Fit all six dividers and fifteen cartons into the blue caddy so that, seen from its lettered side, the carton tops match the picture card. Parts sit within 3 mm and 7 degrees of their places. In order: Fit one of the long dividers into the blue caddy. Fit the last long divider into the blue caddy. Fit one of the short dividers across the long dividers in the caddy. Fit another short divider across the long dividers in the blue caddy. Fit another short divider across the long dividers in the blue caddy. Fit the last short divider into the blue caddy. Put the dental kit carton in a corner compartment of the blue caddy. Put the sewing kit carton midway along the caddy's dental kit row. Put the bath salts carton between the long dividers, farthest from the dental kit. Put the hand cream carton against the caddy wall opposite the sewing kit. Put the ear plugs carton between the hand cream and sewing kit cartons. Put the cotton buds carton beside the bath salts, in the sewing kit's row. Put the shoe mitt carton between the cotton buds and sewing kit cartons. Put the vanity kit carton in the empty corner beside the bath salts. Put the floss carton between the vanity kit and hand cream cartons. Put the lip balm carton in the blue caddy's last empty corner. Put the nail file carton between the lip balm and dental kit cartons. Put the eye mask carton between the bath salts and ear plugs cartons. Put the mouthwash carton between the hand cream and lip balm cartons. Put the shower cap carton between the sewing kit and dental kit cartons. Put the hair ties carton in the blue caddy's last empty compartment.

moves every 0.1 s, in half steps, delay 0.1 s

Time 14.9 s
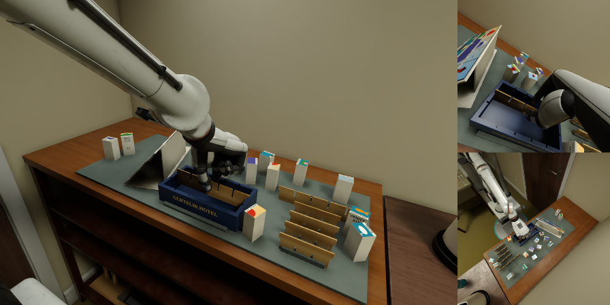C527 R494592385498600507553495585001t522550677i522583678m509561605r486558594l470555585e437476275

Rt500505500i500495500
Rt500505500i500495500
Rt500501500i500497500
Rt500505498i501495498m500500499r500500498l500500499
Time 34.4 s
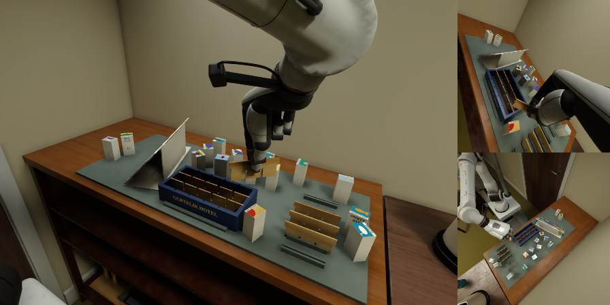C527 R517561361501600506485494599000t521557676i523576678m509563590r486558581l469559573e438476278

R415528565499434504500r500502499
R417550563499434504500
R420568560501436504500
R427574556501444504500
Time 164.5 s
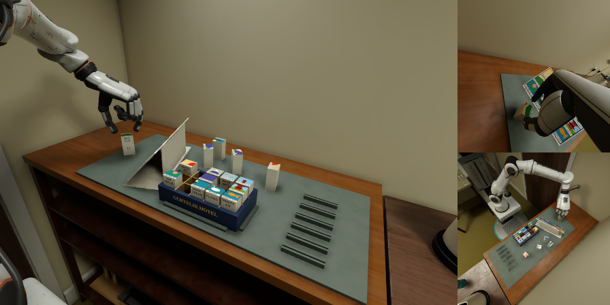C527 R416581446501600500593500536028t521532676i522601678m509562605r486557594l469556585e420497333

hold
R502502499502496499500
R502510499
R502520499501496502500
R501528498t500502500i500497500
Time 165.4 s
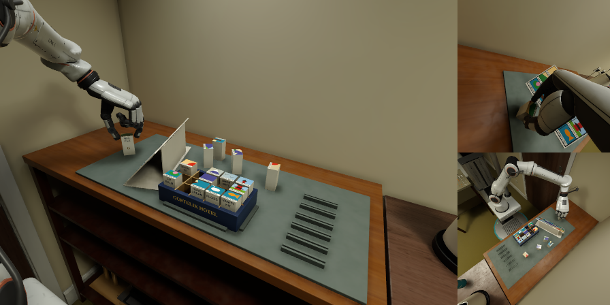C527 R417587446500600500592500538023t522535676i522598678m509562605r486557593l470556584e420498334

Rt500502500i500497500
Rt500503500i500496500
Rt500501500i500498500
Rt500504499i500494499m500500498r500500498l500500498
Rt500507498i501491497m500499495r500500496l501500496
R501496498t500509498i501490497r500500496l501501496
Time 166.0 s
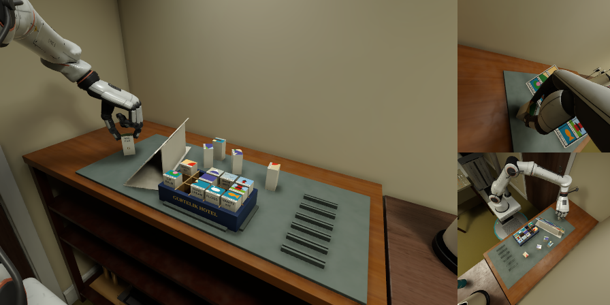C527 R417587446500600500592500538018t522538676i521594678m509562604r486557593l470556584e420498334

R501484498t500510498i501490498m500500495r500500496l501501496
R503466495t501510498i501492498m500500495r500500496l501501496
R510442486501504502500r500500496
R523420474501512502500i501491498m500500496r500501496l500501497
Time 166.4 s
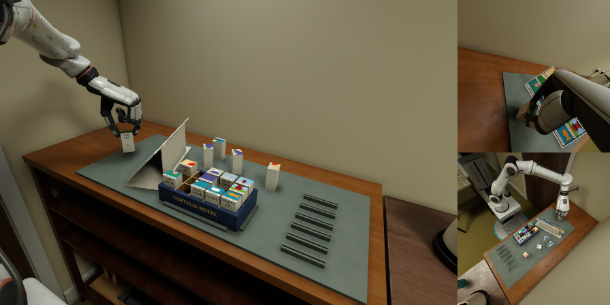C527 R417583445500600500593500538017t521538676i522593678m509561597r486557587l470557578e420497333

R548410452502520501500m500500496r499501496l500501497
R569410433503528503500
R584410420502534506500m500501496r499501496l500501497
R585412416502538506500
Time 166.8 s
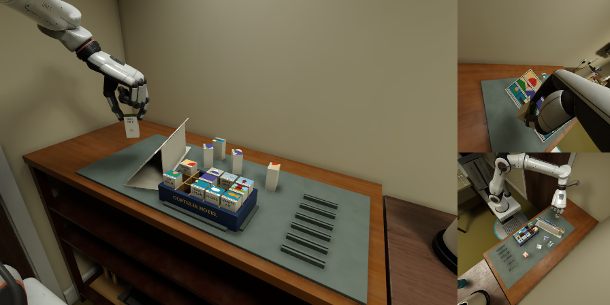C527 R428564435498600503598502522017t521539676i521593678m510561593r486558583l470558575e425489323

R586418413501538504500
R586432413501538504500m500502498r500502498l500501498
R590460412501540504500
R590488410501538502500
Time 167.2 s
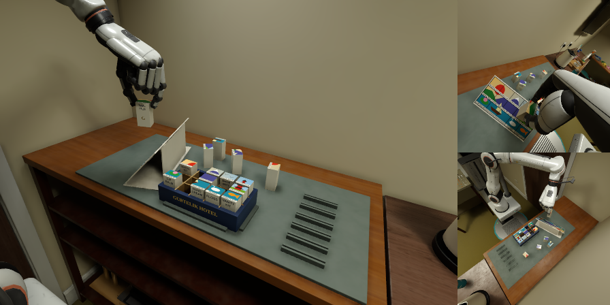C527 R447548416494599508600506493018t521539676i521593678m510563590r486559580l469559573e433481308

R586522413501538502500
R585548414502538501500
R582568419502534501500
R567572432502530499500
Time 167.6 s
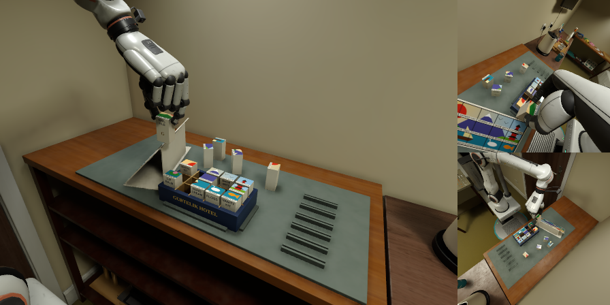C527 R465554398494599513594510467019t521539676i521593678m510564589r486560579l469560572e438477295

R544558453500520500500
R523538474499512498500
R511518488
hold
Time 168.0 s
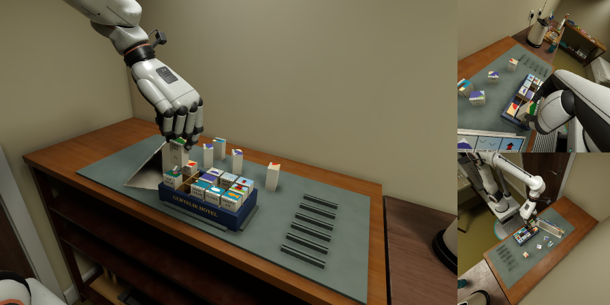C527 R473565390496599515589511455019t521539676i521593678m510564589r486560579l469560572e439476290

hold
hold
R501514498501500502500
R503530497
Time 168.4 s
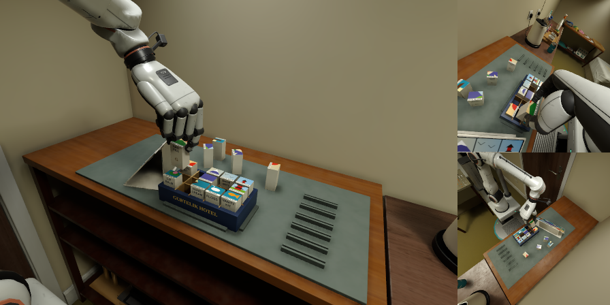C527 R474566390496599515589510455019t521539676i521593678m510564589r486560579l469560572e439477291

R504534499
R502530499
R499522498
R501514496
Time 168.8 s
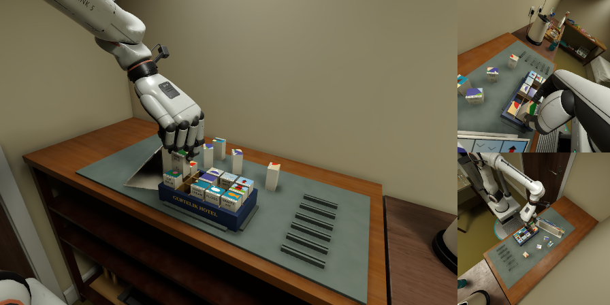C527 R474573390496599515589511455019t521539676i521593678m510564589r486560579l469560572e439477292

R503508495
R503506495
R499510502491500497500
R495516512484500495500
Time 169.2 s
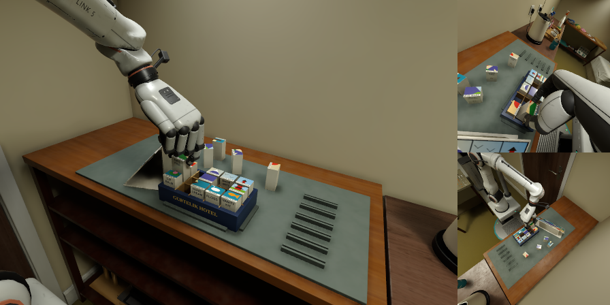C527 R474575389496599514589510455019t521539676i521593678m510564589r486560579l469560572e439477293

R495530518481500493500
R496540516484500495500
R498538507491500497500
R500530500t501507499i501493499r500501500
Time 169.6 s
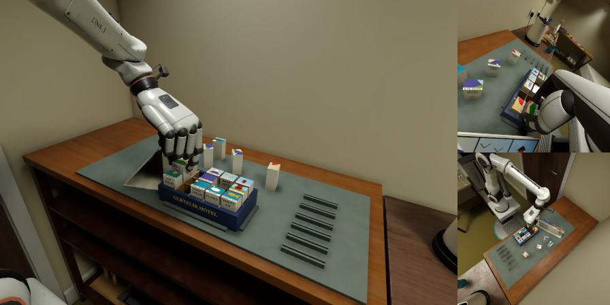C527 R473583392500600501589500454019t521539676i521593678m510564589r486560579l469560572e439480305

R501516498t500502500i500498500
R501508498501500502500t500499500i500501500r500499500
Rt500499500r500499500
Rt500498500i500502500
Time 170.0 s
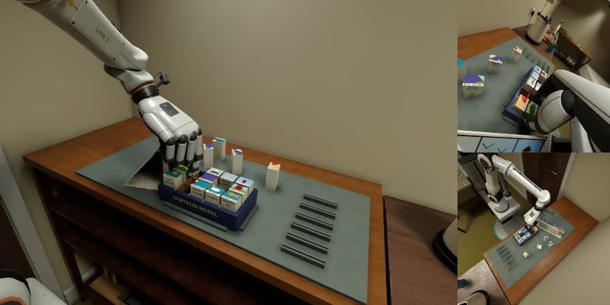C527 R473586392500600500589500454021t521537676i521594678m510564589r486560580l469560572e439481308

Rt500498500i500502500
Rt500495500i500506500m500499502r500500502l500499502
Rt500496500m500499508r500497504l501496504
Rt500498500m500497511r500498508l500499506
Ri500501500m499498511r500499506l502497506
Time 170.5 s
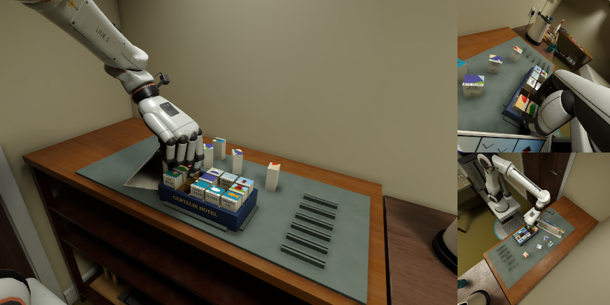C527 R473586392500600501589500454027t521533676i521599678m510563592r486559581l469558574e439481308

R499492498m499500503r500500504l501499508
R501480498m499500503r500500503
R503464503500496500500i500498500m500501504r500500506l500500505
R507452515500492500500t501504499i501495499m500500504r500500504l500500501
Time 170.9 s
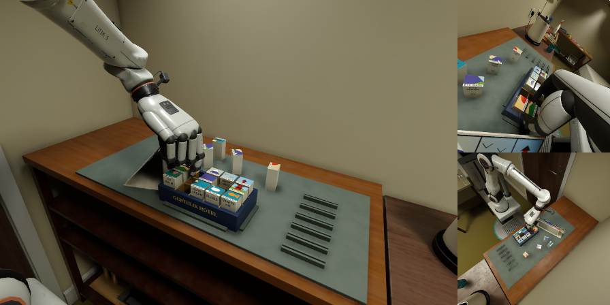C527 R473584392500600501589500454027t521533676i521601678m509562600r486557588l470555582e439481308

R513454536499482498500t500501500i500497500m500501503r500500504l500500501
R525476561499470496500
R533492586499460496500t500503500i500496499m500500499r499500499l501500499
R539498599499452496500t500502501i500499500m500500501r499500500l501500500
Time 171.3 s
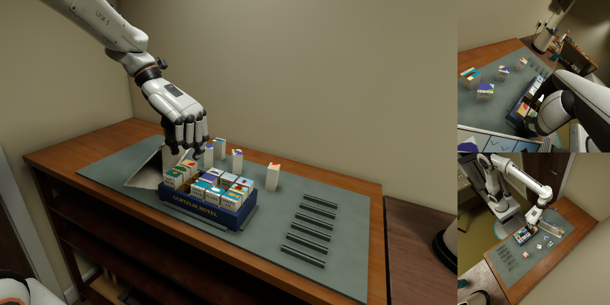C527 R476576400501600500594499467025t521534676i522598678m509562605r486557594l469555584e440481309

R539502601501450498500t500502500i500496499m500501500
R536510598503452497500i499501500m500500501r500500501l500500501
R531516581505460496500m500500501
R521516554505474496500t500499500
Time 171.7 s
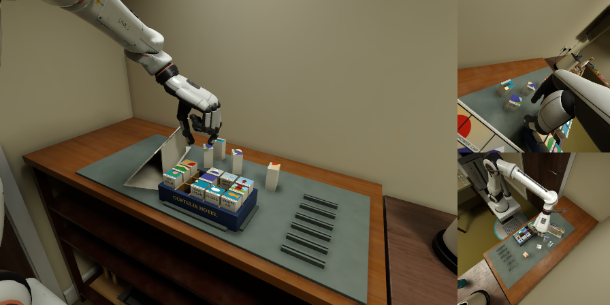C527 R484577422503600498600497502021t521536676i522596677m509562605r486557593l470555584e442486319

R513512529506484498500
R505504511
R502500499504498499500
hold
